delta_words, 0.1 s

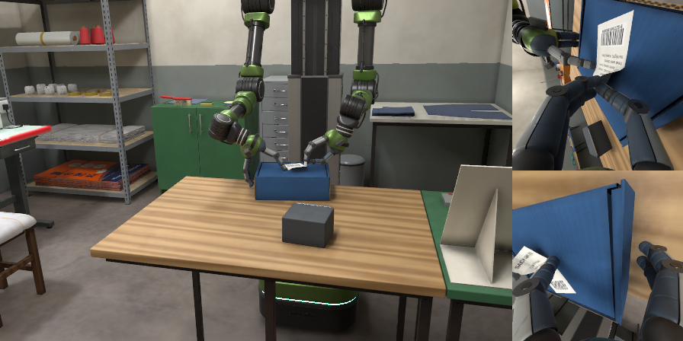R 27 475 1480, 42 90 -6, -90 43 11, 115, tips 0 -66 146, 12 66 146, -12 66 147. L 173 422 1478, -85 51 -16, 50 86 8, 0, tips 0 5 145, 12 -3 144, -12 -8 148. Base. Camera 1344, -1 30 96, 100 2 0

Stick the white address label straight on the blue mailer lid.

R right 2 down 7 tipleft 1 open 3t500498500i500500500 L left 2 up 1 away 4 tipnear 7 tipright 1t500491496i500502500m500513494 B500500500
